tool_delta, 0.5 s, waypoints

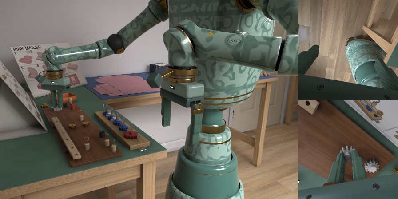R -397 354 1134, 0 100 0, -98 0 20, 15. L 74 249 608, 0 100 0, -47 0 88, 110. Base. Camera 403, 0 28 96, 100 -1 0

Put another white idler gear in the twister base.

R519441425500500500485 L500500500
